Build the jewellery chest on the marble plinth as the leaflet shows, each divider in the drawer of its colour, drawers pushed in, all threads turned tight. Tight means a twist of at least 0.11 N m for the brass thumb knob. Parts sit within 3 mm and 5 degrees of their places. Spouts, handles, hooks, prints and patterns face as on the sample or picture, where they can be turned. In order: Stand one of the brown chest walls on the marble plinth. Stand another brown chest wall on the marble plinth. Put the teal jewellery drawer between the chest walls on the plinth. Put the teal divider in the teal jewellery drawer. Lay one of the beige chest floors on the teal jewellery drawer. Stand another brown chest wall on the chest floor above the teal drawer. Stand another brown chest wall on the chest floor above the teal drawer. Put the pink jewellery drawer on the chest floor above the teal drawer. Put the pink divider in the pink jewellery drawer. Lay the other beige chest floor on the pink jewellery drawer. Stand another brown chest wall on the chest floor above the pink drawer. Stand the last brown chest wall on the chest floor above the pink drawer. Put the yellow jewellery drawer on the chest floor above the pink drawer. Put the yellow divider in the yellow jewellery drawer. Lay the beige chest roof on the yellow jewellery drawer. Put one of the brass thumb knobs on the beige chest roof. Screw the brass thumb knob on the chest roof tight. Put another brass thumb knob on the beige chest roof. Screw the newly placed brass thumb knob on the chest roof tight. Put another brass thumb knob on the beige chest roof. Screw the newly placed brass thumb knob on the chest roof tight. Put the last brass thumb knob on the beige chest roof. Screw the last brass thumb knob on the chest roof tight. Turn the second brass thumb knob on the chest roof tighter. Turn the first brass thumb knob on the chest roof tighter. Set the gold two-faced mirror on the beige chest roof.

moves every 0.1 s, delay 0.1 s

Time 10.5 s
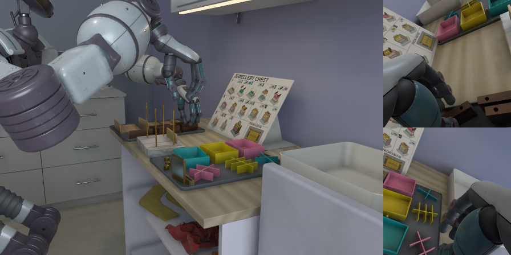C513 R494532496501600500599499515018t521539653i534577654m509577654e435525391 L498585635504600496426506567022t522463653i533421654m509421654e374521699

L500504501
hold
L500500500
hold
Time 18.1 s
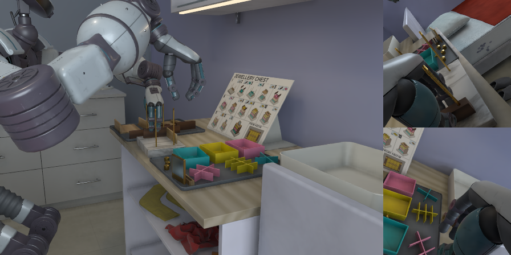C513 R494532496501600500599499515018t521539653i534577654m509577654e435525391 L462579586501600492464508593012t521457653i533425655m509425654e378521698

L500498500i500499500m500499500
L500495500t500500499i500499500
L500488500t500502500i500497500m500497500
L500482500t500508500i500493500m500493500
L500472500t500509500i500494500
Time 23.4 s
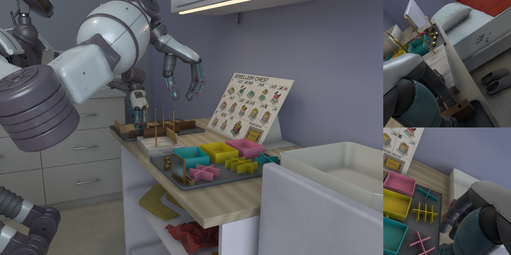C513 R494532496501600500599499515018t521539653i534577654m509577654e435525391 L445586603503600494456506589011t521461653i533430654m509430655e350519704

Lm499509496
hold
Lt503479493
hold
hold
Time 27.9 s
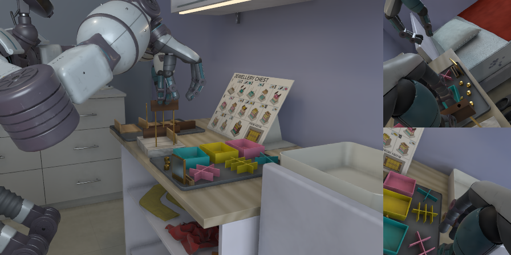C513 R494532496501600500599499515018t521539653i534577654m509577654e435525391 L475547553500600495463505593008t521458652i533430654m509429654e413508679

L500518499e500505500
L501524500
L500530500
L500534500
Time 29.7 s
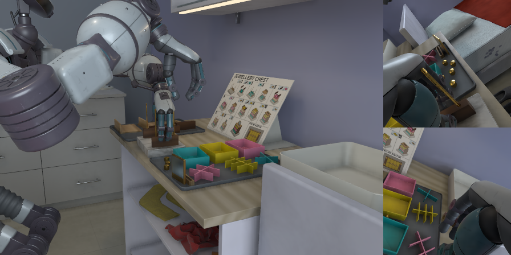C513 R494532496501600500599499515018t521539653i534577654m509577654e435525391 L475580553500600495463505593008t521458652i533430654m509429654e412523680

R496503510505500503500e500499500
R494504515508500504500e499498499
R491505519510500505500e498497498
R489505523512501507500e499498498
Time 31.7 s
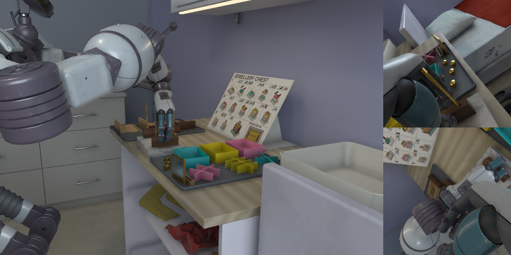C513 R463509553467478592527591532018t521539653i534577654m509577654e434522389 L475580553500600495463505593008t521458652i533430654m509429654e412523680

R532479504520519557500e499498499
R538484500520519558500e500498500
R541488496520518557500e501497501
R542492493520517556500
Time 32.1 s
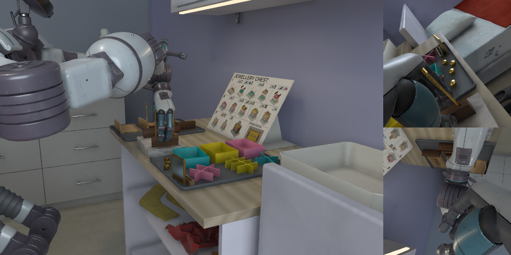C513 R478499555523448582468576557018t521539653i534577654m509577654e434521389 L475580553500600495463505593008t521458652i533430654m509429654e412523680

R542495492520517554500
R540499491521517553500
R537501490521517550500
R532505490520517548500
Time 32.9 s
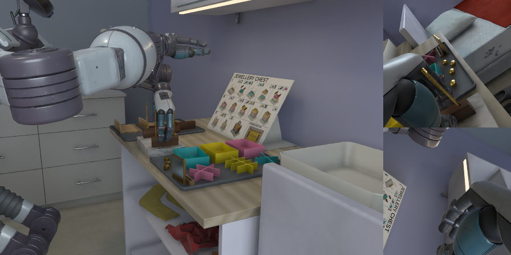C513 R509502546593514534472466590018t521539653i534577654m509577654e439516393 L475580553500600495463505593008t521458652i533430654m509429654e412522680

R505522490514518539500e508490507
R499524490512518537500e508488509
R494525490510519535500e508488508
R490524489509519532500e507489508
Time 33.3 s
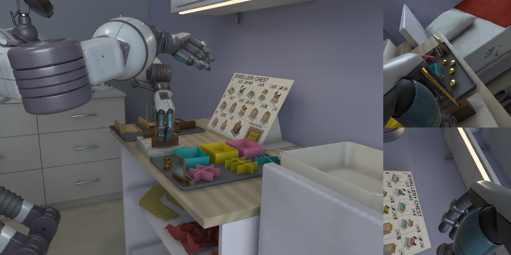C513 R511513541579558520520445581018t521539653i534577654m509577654e442512396 L475580553500600495463505593008t521458652i533430654m509429654e412523680

R488524489507518530500e506491506
R485522489506517527500e505491506
R483520489504517525500e506492507
R482518490502517523500e507492507
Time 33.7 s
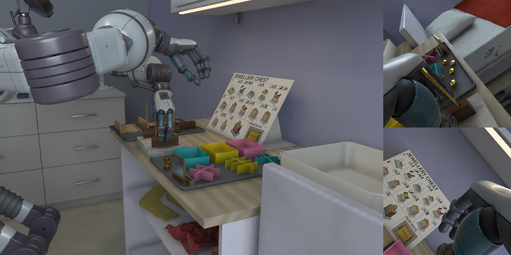C513 R506524536551585512561454565018t521539653i534577654m509577654e444508399 L475580553500600495463505593008t521458652i533430654m509429654e412522680

R482515490501515521500e506491508
R482512490500514518500e505491507
R483511490500513515500e504493506
R484509491499511513500e503493504
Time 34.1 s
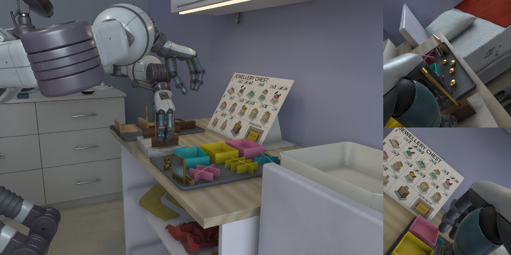C513 R496532531523597506586477546018t521539653i534577654m509577654e446504402 L475580553500600495463505593008t521458652i533430654m509429654e412523680

R486507492499509511500e502492504
R489505493498508509500e503494504
R491505494498507508500
R493502496499505506500
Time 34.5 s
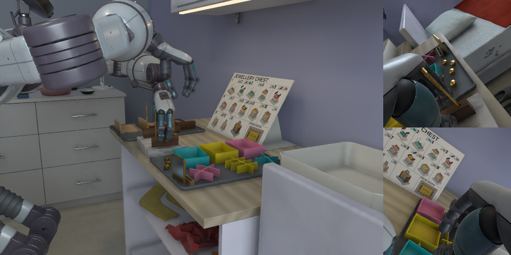C513 R490535528511599503593489535018t521539653i534577654m509577654e446503402 L474580553500600495463505593008t521458652i533430654m509429654e412523680

R495502498
R498500499499501501500
R500500499
hold
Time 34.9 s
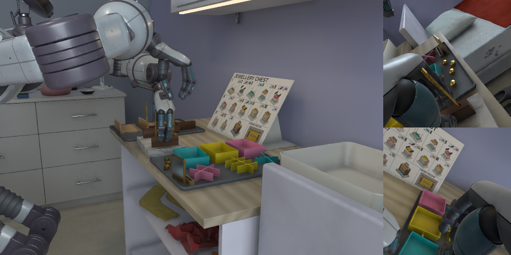C513 R488536527505600501595494531018t521539653i534577654m509577654e447502403 L474580553500600495463505593008t521458652i533430654m509429654e412523680

hold
R500507500 Lt501489497i499506498m500505498
R500516500 L501500500t500499500i500500501m500501500
R500526500 Lt500501500i500499500m500499500
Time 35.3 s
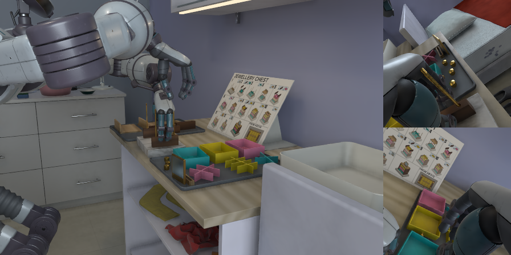C513 R488537527505600501595495531018t521539653i534577654m509577654e447502403 L474580553500600495463505593009t521459652i533430654m509429654e412523680

R500533499e498513496 L500499500
R500543499501501500500e498519497 L500498500t500500499i500499499m500499499
R499550499e497523495 L500495500t500500499i500499500m500499500
R499554500e498526496 L500489500t500504500i500495500m500494500
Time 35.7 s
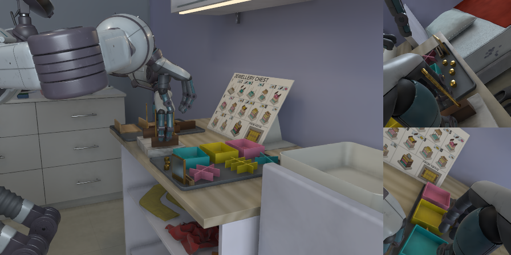C513 R488553527505600502595495530018t521539653i534577654m509577654e446511402 L475580553500600495463505593013t521461652i533428654m509427654e412522680

R500552500e498525498 L500481500t500505500i500493500m500493500
R500547500e499523500 L500472500t500504501
R500539500e499519501 L500463500t500501501
R500529500 L500452500t500499500
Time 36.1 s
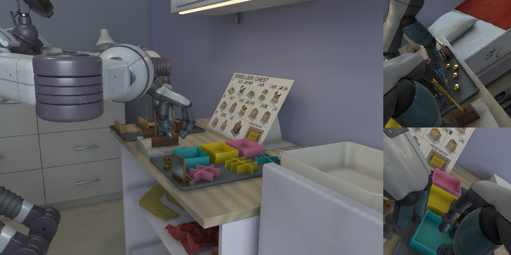C513 R488571527505600502595495530018t521539653i534577654m509577654e446518401 L475573553501600495463505593023t521465652i533422654m509421654e412519680

R499521500 L499445501t501498500e501474499
R500511499 L497449508e496475502
L494458517e487482509
R500500500 L491469528500500500500e476489517
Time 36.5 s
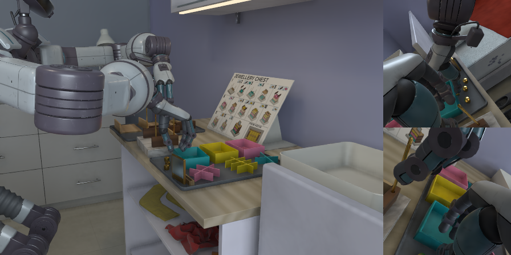C513 R488580526505600502595495530018t521539653i534577654m509577654e446523401 L474552554501600495463505593023t521464653i534421654m509420654e411510680

L488478538e468494521
L485489549e457500526
L482496557e448505529
L481500561e444508528
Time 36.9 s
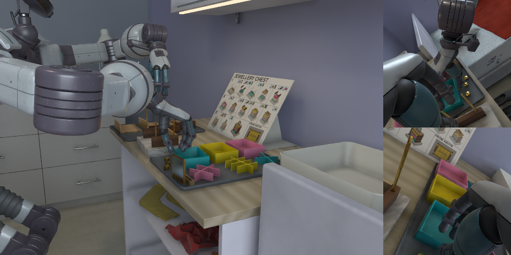C513 R488580526505600502595494530018t521539653i534577654m509577654e445523401 L470542568501600495463506593023t522464653i534421654m509420654e399507689

L480501562e441508526
L481500561500500500500e443505520
L480501561e442503517
L480502561
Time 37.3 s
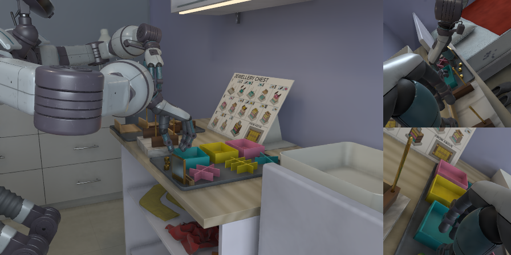C513 R488580527505600502595494530018t521539653i534577654m509577654e446523401 L462542593502600494463506593023t522464653i534421654m509420654e375510699

L481500562501500500500
L481501562
L481501562
L481501562
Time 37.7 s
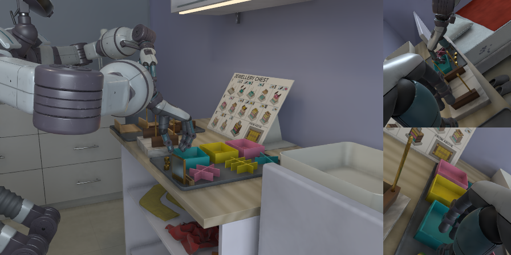C513 R488580526505600502595494530018t521539653i534577654m509577654e445523401 L453542618503600494463506593023t522464653i534421654m509420654e351511704

L482501561
L484501554
L486501545
L490500534
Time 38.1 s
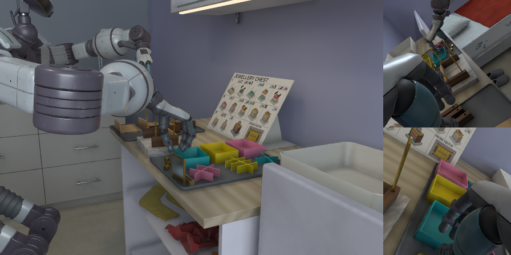C513 R488580527505600502595494530018t521539653i534577654m509577654e445523401 L446542642503600494463506592023t522464653i534421654m509420654e334511704

R500500500 L493501524
L497501512
L499501505
hold
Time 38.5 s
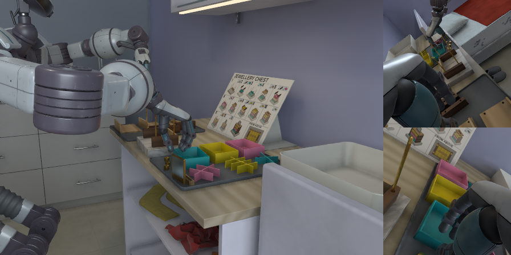C513 R488580527505600502595494530018t521539653i534577654m509577654e445523401 L442542653502600495463506593023t522464653i534421654m509420654e328511704

L500500500500500500500
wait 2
R500502501
R500505502500499499500
R500506503
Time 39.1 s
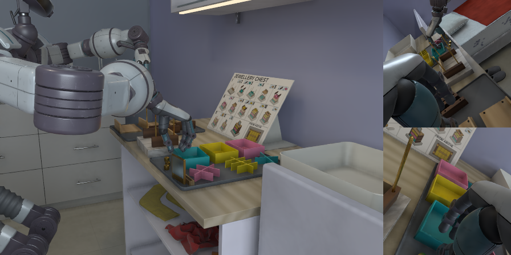C513 R488581527505600502595494530018t521539653i534577654m509577654e446523401 L442542653502600495463506593023t522464653i534421654m509420654e328511704

R500506502
R500506501
R500506500
R500506500
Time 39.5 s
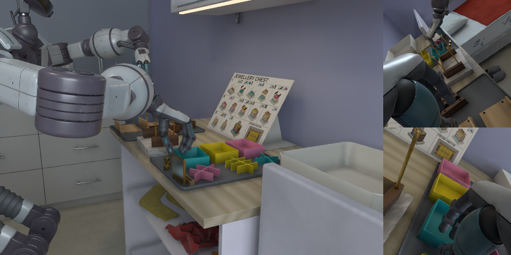C513 R488583528506600502595494531018t521539653i534577654m509577654e446525402 L442542653502600495463506593023t522464653i534421654m509420654e328511704

R500506500
R499505500
hold
R500500500
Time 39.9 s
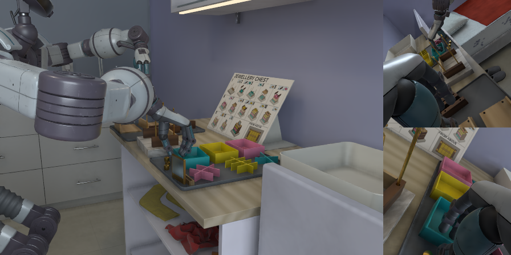C513 R488585528506600502595494531018t521539653i534577654m509577654e446526402 L442542653502600495463506593023t522464653i534421654m509420654e328511704

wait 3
Rt500503500i500499501m500498500
Rt500506500i500496501m500495500
Rt500506500i500495500
Rt500505500i500493500m500495500
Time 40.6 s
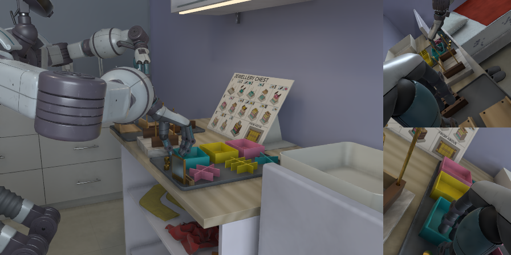C513 R488585528506600502595494531011t521543654i534575655m509573655e446526402 L442542653502600495463506593023t522464653i534421654m509420654e328511704

Rt500505500i500493500m500495500
Rt500505500i500494500m500495500
Rt500505500i499494500m500495500
Rt501506497i499496498m500497498
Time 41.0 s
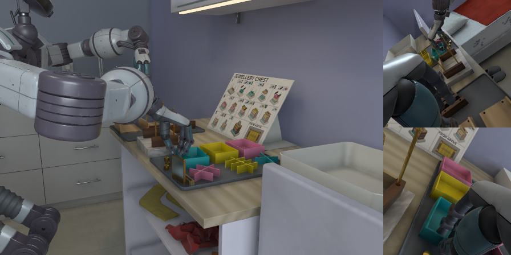C513 R488585528506600502595494531001t521547654i534568656m509569655e446526402 L442542653502600495463506593023t522464653i534421654m509420654e328511704

Rt502515494i498492496m499494496
Rt503524490i497489494m499491494
Rm499490495
R500497500
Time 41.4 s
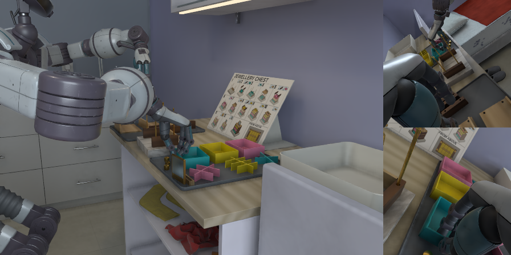C513 R488585528506600502595494531000t521549653i534567654m509568654e446526402 L442542653502600495463506593023t522464653i534421654m509420654e328511704

R500490500
R500481500
R500470500i498488496e501484497
R500460500e502478499
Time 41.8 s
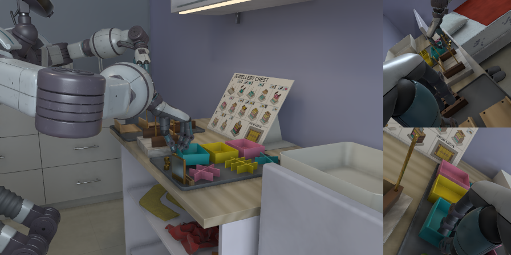C513 R488578527506600502595494531000t521549653i534568655m509568654e446523402 L442542653502600495463506593023t522464653i534421654m509420654e328511704

R501449500e502473499
R499442503e504471503
R494439509501499499500e506471508
R488442517501499498500e511472514
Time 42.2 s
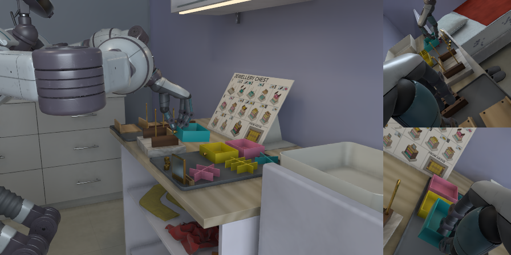C513 R488559528506600503595493531000t521549653i534567655m509568654e447515402 L442542653502600495463506593023t522464653i534421654m509420654e328511704

R481450525502499497500e515475521
R474460533503499497500e519477529
R468470542504499496500e524480538
R463481549504499495500e530486548
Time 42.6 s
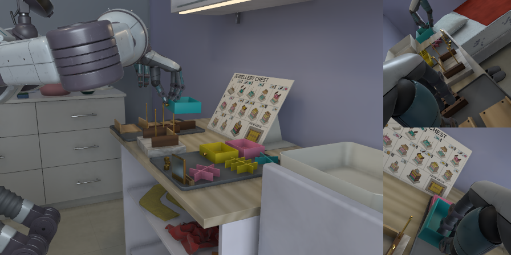C513 R479540539511599507594488532000t521549653i534567655m509568654e452504410 L442542653502600495463506593023t522464653i534421654m509420654e328511704

R461494552504499495500e532492556
R462503550504499495500e529494559
R467506543504499496500e523496554
R472507535503499497500e519500545
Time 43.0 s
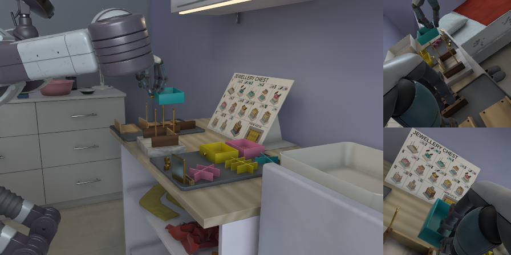C513 R464537560517598512592479532000t521549653i534567655m509568654e464500431 L442542653502600495463506593023t522464653i534421654m509420654e328512704

R479508525503499498500e512502536
R486506518502499498500
R493503509
hold
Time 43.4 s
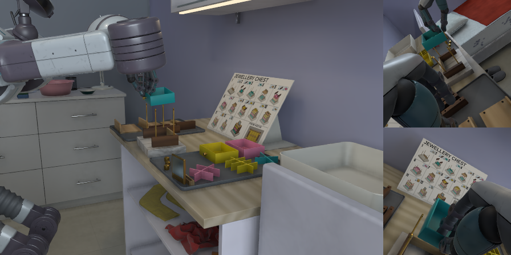C513 R456540570520597516591476532000t521549653i534567655m509568654e470500447 L442542653502600495463506593023t522464653i534421654m509420654e328511704

hold
hold
hold
R500501500
R500502500
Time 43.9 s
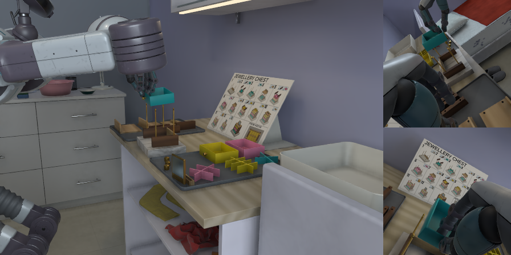C513 R456540570520597516591476533000t521549653i534567655m509568654e470500448 L442542653502600495463506593023t522464653i534421654m509420654e328511704

R500504499500501500500
R500506499
R500511500
R500515500499501500500
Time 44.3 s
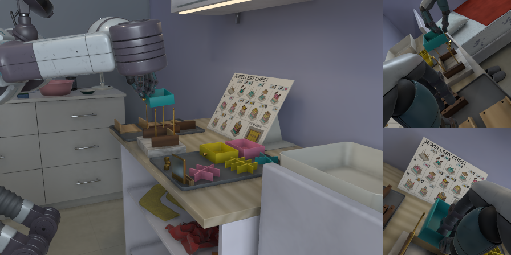C513 R456542570520597516592476532000t521549653i534567655m509568654e470501448 L442542653502600495463506593023t522464653i534421654m509420654e328511704

R500521500
R500526500e502515501
R500531500e501517501
R500534500e501520501
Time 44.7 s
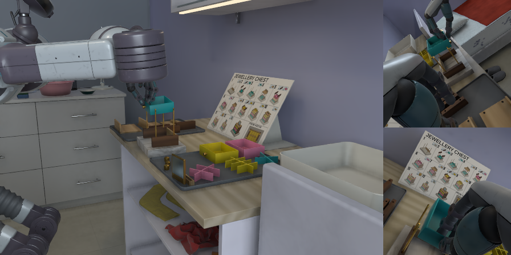C513 R456550570520597515592476531000t521549653i534567655m509568654e471506449 L442542653502600495463506593023t522464653i534421654m509420654e328511704

R500532500e501521500
R500528500e501519498
R500520500e500513500
R500515499e500509499
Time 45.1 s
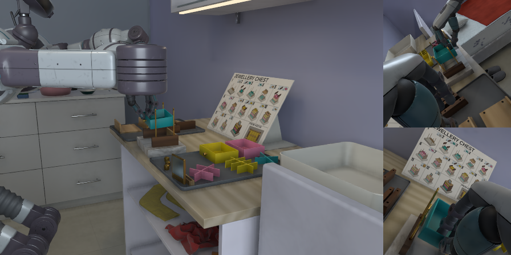C513 R456563570520597515592476531000t521549653i534567655m509568654e471514449 L442542653502600495463506593023t522464653i534421654m509420654e328511704

R500507500
R500503500
hold
hold
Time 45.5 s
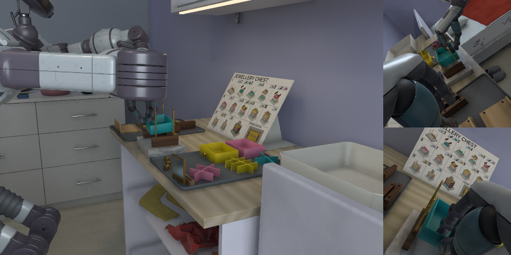C513 R456567570520597515592476531000t521549653i534567655m509568654e471517449 L442542653502600495463506593023t522464653i534421654m509420654e328511704

R499500500
R499501500
R499502500
R500503500501500500500
R500503500
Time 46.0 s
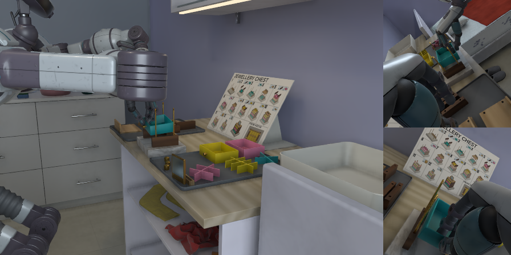C513 R455568570520597515592476531000t521549653i534567655m509568654e471517449 L442542653502600495463506593023t522464653i534421654m509420654e328511704

R500504500
R500504500
R500504499
R500504499499500500500
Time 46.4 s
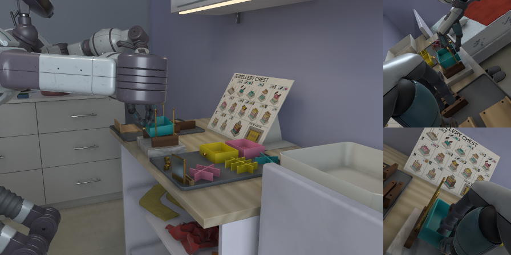C513 R456569570520597516592476531000t521549653i534567655m509568654e471519449 L442542653502600495463506593023t522464653i534421654m509420654e328511704

R501504500
R501504502497500501500
R501504502496500502500
R501504502495499503500
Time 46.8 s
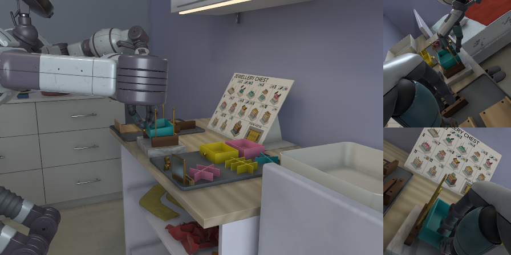C513 R456571570519597513592478532000t521549653i534567655m509568654e471519450 L442542653502600495463506593023t522464653i534421654m509420654e328511704

R501503502495500503500e502493508
R501502502496500502500
R501501502497500501500
R500501501
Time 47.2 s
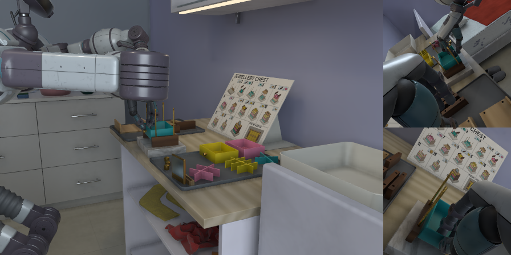C513 R456572570516599507593483533000t521549653i534567655m509568654e472517453 L442542653502600495463506593023t522464653i534421654m509420654e328511704

R500500501499500500500
R500500500
hold
hold
R500504500
